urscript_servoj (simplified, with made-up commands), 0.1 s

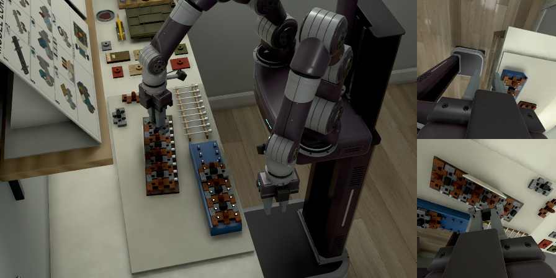R joints -21 27 18 89 0 45 -10, 464 -35 137, 2 0 -100, 52 -85 1, 21. L joints 46 -4 24 133 0 27 43, 220 355 144, 0 -1 -100, 100 -1 0, 30. Torso joints 725. Base. Camera 577 1196 1331, -15 -68 -72, -98 22 0
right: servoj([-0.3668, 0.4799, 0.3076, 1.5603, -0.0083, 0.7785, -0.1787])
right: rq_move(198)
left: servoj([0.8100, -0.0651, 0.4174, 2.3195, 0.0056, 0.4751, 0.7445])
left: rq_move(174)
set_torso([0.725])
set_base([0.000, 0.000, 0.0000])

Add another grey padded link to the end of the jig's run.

right: servoj([-0.5240, 0.3990, 0.3441, 1.6587, 0.0007, 0.7327, -0.4420])
right: rq_move(254)
left: servoj([0.8101, -0.0648, 0.4177, 2.3191, 0.0078, 0.4741, 0.7427])
set_base([0.000, 0.000, -0.0005])
